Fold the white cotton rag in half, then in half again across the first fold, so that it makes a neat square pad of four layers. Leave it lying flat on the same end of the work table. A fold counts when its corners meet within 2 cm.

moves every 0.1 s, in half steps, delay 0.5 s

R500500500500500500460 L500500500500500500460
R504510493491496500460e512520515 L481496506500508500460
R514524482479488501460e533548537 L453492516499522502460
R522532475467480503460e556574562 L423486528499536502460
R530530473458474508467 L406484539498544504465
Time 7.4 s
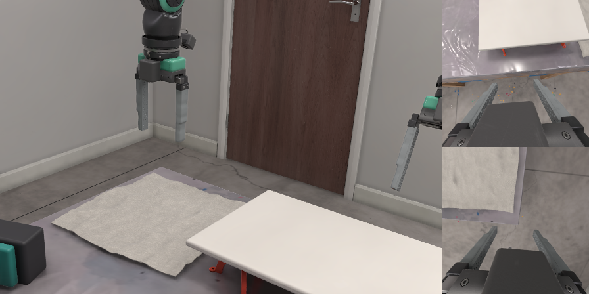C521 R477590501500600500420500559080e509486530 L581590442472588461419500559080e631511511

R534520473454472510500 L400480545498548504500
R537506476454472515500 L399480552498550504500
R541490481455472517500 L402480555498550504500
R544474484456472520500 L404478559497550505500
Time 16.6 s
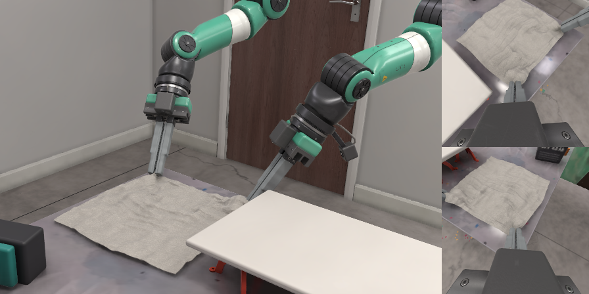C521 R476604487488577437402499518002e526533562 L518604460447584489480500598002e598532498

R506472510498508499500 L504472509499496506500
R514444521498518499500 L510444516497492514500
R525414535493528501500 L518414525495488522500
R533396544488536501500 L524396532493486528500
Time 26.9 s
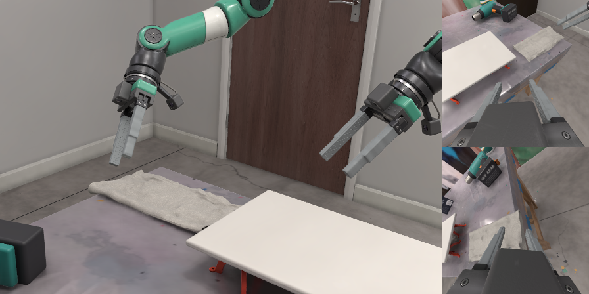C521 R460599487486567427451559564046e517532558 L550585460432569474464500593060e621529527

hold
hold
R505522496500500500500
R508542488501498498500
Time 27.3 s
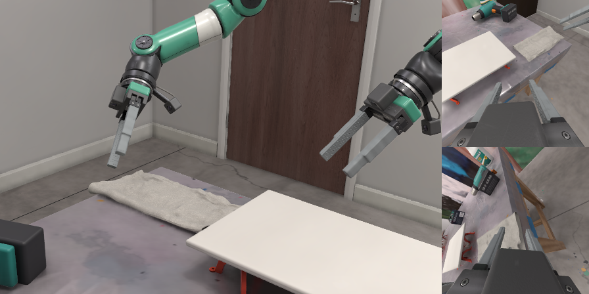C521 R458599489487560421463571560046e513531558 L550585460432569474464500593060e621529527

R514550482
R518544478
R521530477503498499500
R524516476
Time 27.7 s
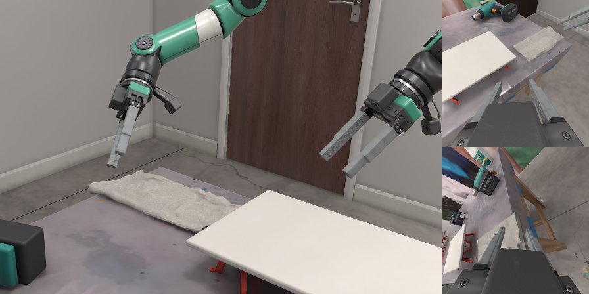C521 R458599489487560421463571560046e514531559 L550585460432569474464500593060e621529527

R516502481
R510494489500500500460
R502490496500500500460
R497490501500500500460
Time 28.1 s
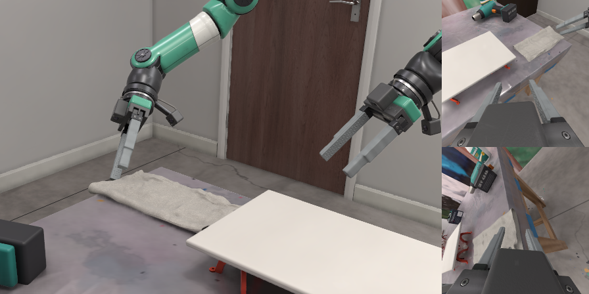C521 R460606487488560421463571560046e509530556 L550585460432569474464500593060e621529527

R496492503500500500461
R496494503
R496494503
R497492501
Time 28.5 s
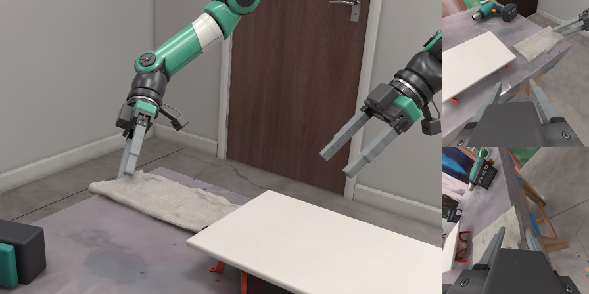C521 R462607484488561421463571560045e510530555 L550585460432569474464500593060e621529527

R501480498
R504466497
R505468498
R503476499
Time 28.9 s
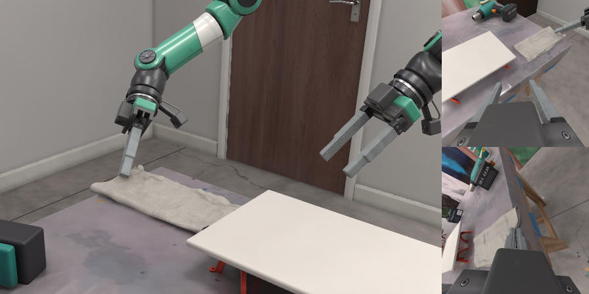C521 R462606484488561421463571560002e511530556 L550585460432569474464500593060e621529527

R503490499
hold
hold
R500500500
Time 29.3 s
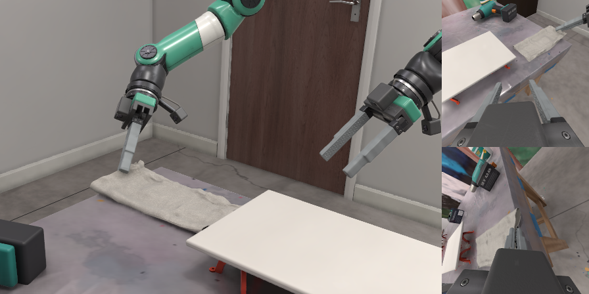C521 R462602484488561422463571560002e514531557 L550585459432569474464500593060e621529527

R501496498502500501500
R512480490506500510500
R526458480514498521500
R539444473520498531500
R545438469524496537500
R544442467524494541500
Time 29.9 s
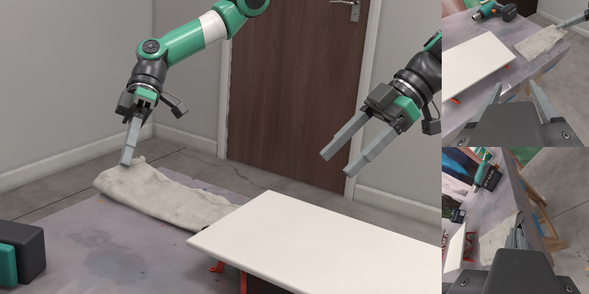C521 R462600484488561421463571560002e515531557 L550585460432569474464500593060e621529527

R544446467525492544500
R542454466524490546500
R544460467524488546500
R544468467524484546500
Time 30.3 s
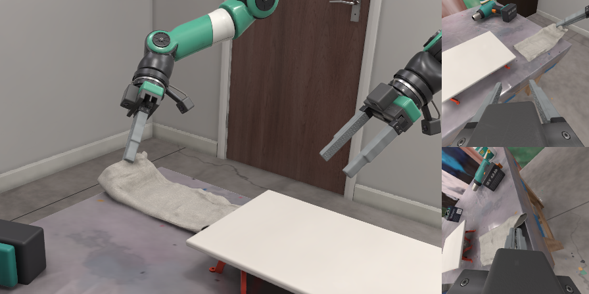C521 R465596482484564425457564564002e521532560 L550585460432569474464500593060e621529527

R545474465525482544500
R546480463525482544500
R548486464525482544500
R549492462525480542500
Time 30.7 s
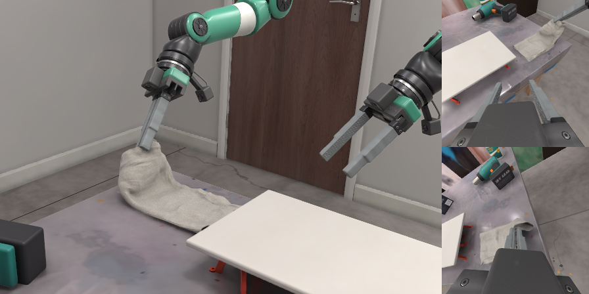C521 R472588477472569433443544569002e528533564 L550585459432569474464500593060e621529527

R551498463526478541500
R551504461526478541500
R551508461524476541500
R553518462523476539500
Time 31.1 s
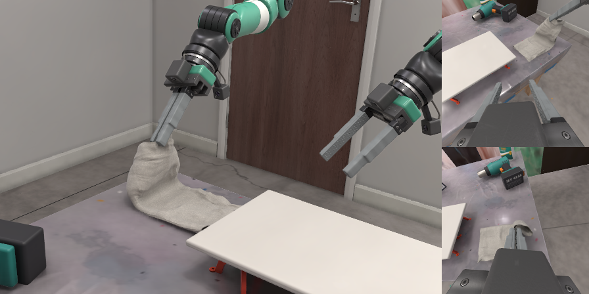C521 R479584472461569439429520568002e528533564 L550585460432569474464500593060e621529527

R553524462523476539500
R555536459525478540500
R555546459523480539500
R551552461521484533500
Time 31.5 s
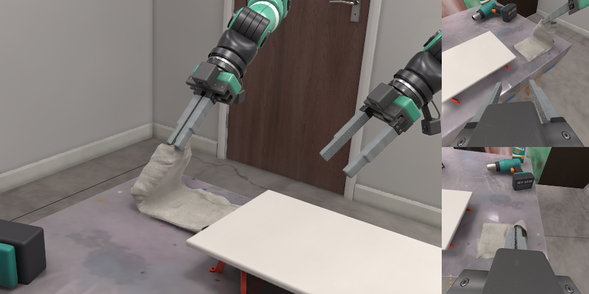C521 R486583467452567443421495561002e528533560 L550585460432569474464500593060e621529527

R546556467519490523500
R539556473517494515500
R532552478512498511500
R523540487
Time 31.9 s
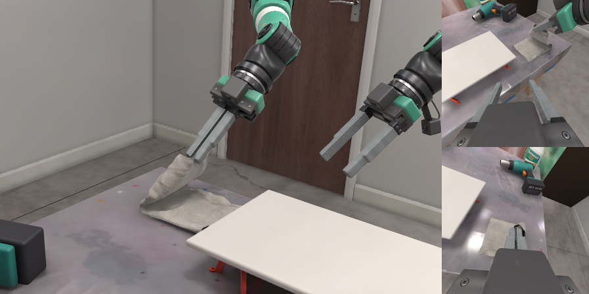C521 R495588460444563445418468548002e529532550 L550585460432569474464500593060e621529527

R515524492505500503518
R509514496 L500500500
R506506496
R507506495
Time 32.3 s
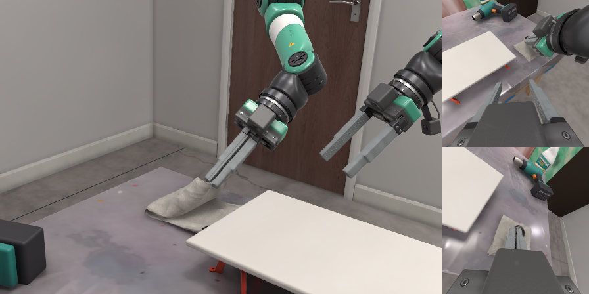C521 R502596455439560448421453540002e533528537 L550585459432569474464500593060e621529527

R513502493500500500500
R526498493499498502500
R539494495497496501500
R540492505496494494500
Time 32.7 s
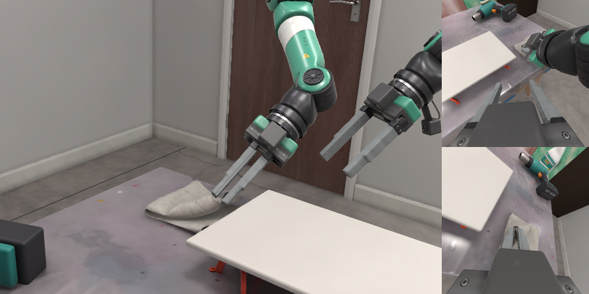C521 R504599454437559449422451538016e535525532 L550585460432569474464500593060e621529527

R532488512496494487500
R517488520498492477500
R505486525499492468500
R497486528500490462500
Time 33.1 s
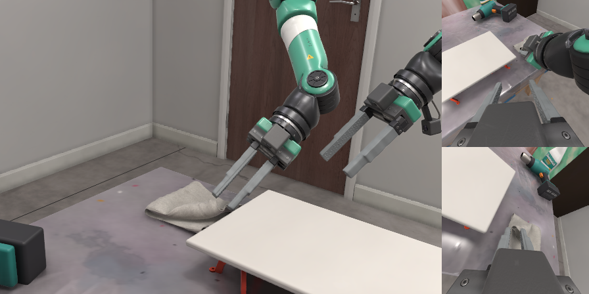C521 R506600453437560449422450538020e536524529 L550585459432569474464500593060e621529527

R495486531498488461500
R495484531498486461500
R495484527498486465500
R497486519498488474500
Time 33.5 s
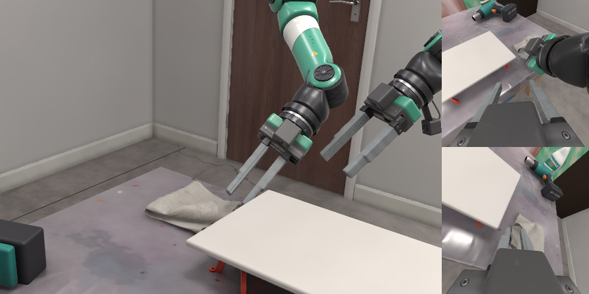C521 R511599454442562447419455537020e536527536 L550585459432569474464500593060e621529527

hold
hold
hold
hold
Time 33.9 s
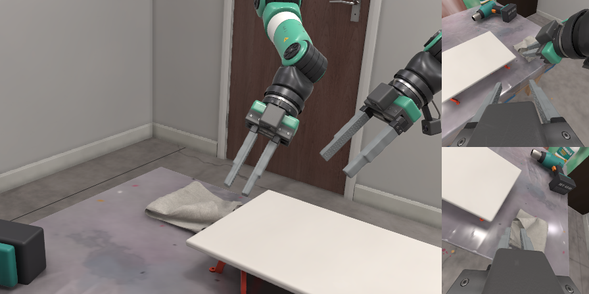C521 R511597458458572444409472532020e530531549 L550585459432569474464500593060e621529527

hold
R481502502499514493480
R464502504498526486500
R448504505495538479500
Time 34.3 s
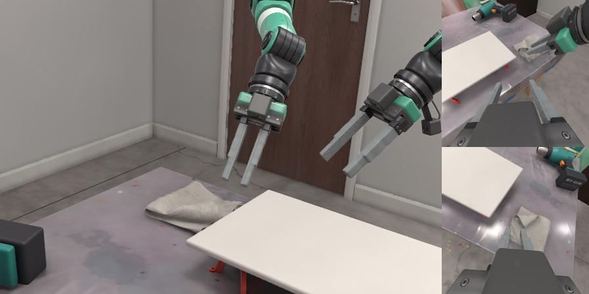C521 R510595461470576442405483527020e529532555 L550585459432569474464500593060e621529527

R441504506494544477500
R439510505494546477500
R442514504497544480500
R448524500498542486500
R459534497500536491500
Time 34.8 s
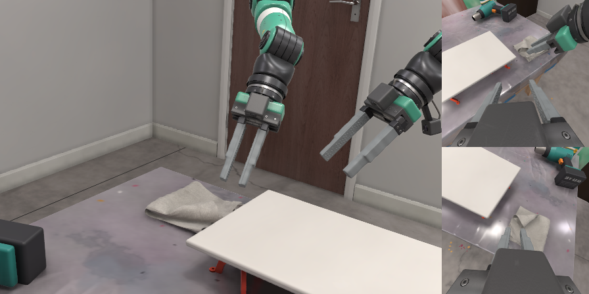C521 R509595461469576443406485532020e529532555 L550585459432569474464500593060e621529527

R473538495500526496500
R486536493
R498524486
R507514479
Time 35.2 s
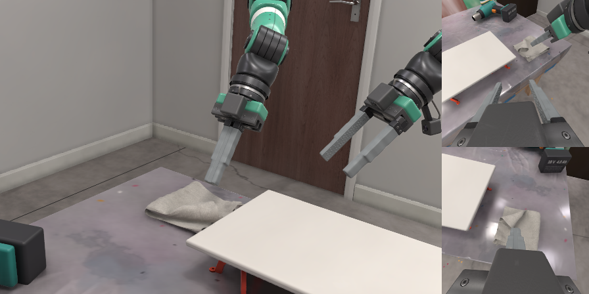C521 R500596461466579448415497552000e527532552 L550585459432569474464500593060e621529527

R512506468
R516500461
R516496456502496501500
R514492451500494500500
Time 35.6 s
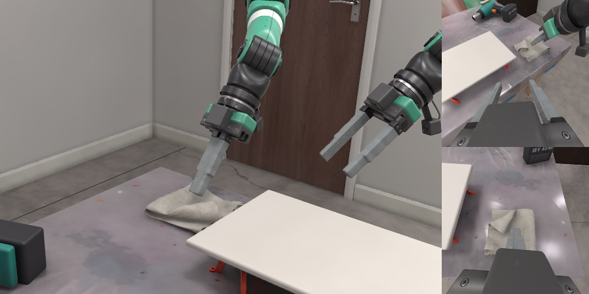C521 R495602461461580454424501565000e526530546 L550585459432569474464500593060e621529527

R510490449500490500500
R509488448500488500500
R505484446500484500500
R502480445500482500500
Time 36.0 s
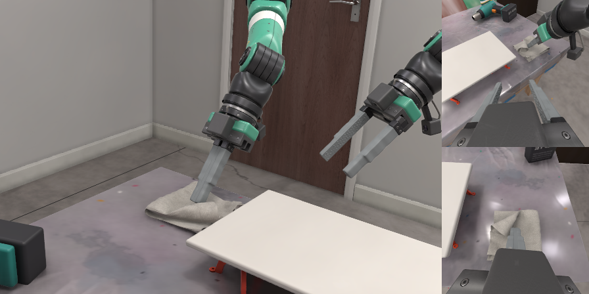C521 R496603457461580454425501566000e526529540 L550585459432569474464500593060e621529527

R494470445500480500500
R493462449500478500500
R493452465500480500500
R497446480500480500500
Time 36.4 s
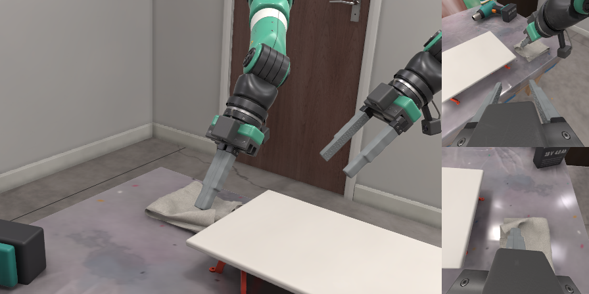C521 R498602450462580453422500563000e526526533 L550585459432569474464500593060e621529527

R500458496
L500500500
hold
hold
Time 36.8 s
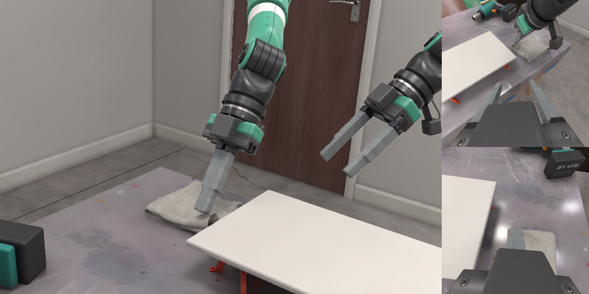C521 R498599442467580450416500555000e524523527 L550585459432569474464500593060e621529527

hold
hold
R502518510500494500500
R502536517500490500500
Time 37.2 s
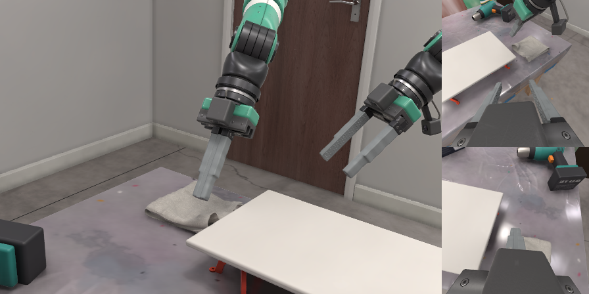C521 R497592439472580447412500548000e524524529 L550585459432569474464500593060e621529527

R502552523500488500500
R502556519500488500500
R501554512
R501548507
R501540503
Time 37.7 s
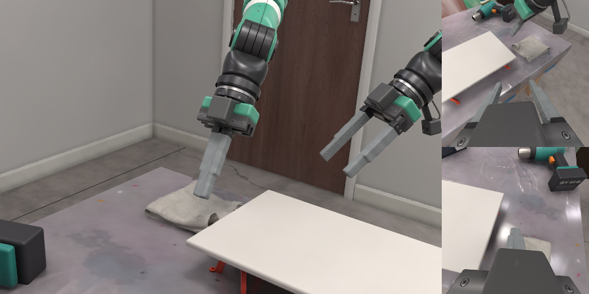C521 R498592440472580447411500546000e524524530 L550585459432569474464500593060e621529527

R502534501
R502526501
R500512500
R500488500
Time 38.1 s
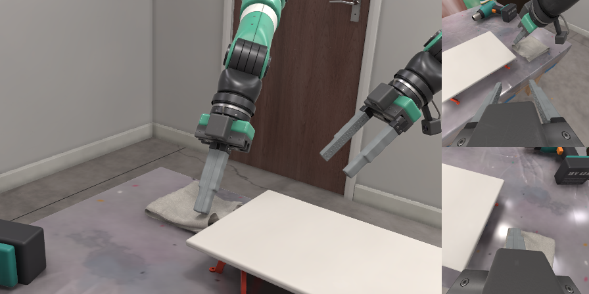C521 R498601442475580445409500541000e523525531 L550585459432569474464500593060e621529527

R501466503
R508448511500496500500
R518442525500492500500
R533450549500488500500
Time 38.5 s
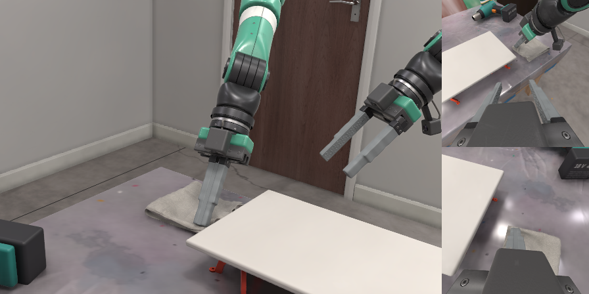C521 R498606443476580445409500541000e522523527 L550585459432569474464500593060e621529527

R547464567497484501500
R553484577497482501500
R553502577497482501500
R544520563497486501500
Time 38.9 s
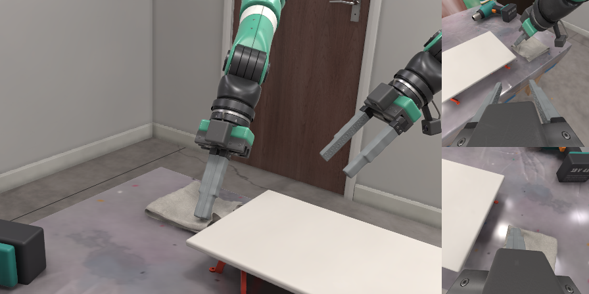C521 R498600444476580445408500540000e523526533 L550585459432569474464500593060e621529527

R533536549
R521544529
R511548517
R504542506500498500500
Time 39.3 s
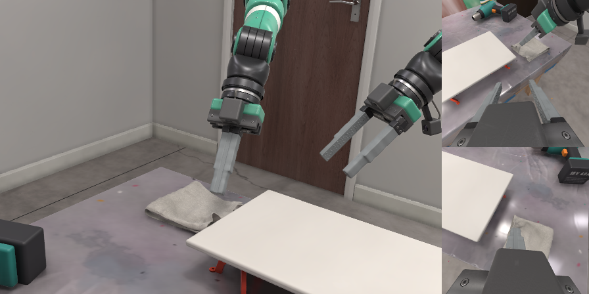C521 R504596453480580443406500533000e525530544 L550585459432569474464500593060e621529527

R501534503
R500524500
R500512500
R500488500
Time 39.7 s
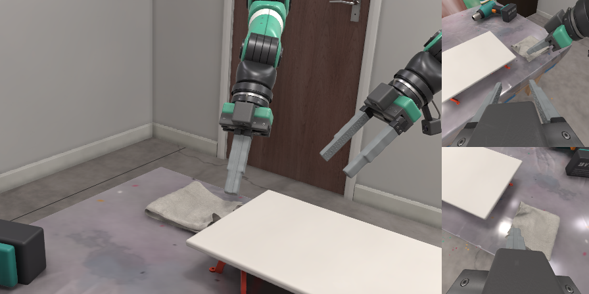C521 R509600460482579441404500529000e527532553 L550585459432569474464500593060e621529527

R500464504500500500540
R502442519496500500540
R503426538492500503540
R506416559487500503540
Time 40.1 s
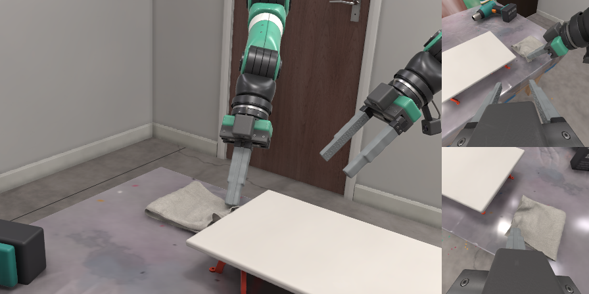C521 R510606460483579441404500528000e527532552 L550585459432569474464500593060e621529527

R507410573487500504531
R507418569487500504500
R506434559489500503500
R503458538492500503500
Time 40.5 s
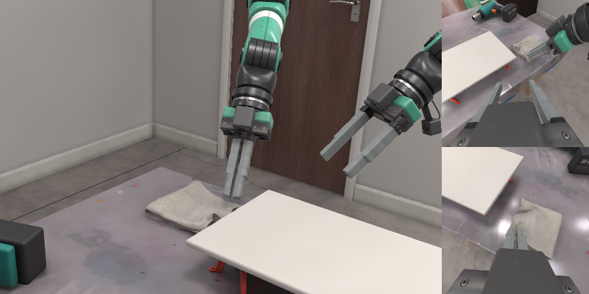C521 R510600461483578440404500528012e527532554 L550585459432569474464500593060e621529527

hold
hold
hold
hold
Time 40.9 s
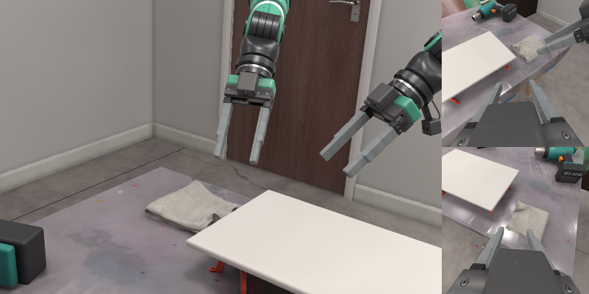C521 R511588471482574435404500528050e529533569 L550585459432569474464500593060e621529527

hold
hold
hold
hold
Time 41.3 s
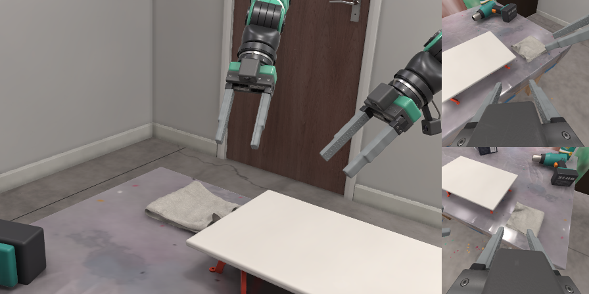C521 R511584475481572433404501528050e530532576 L550585459432569474464500593060e621529527

hold
hold
hold
hold
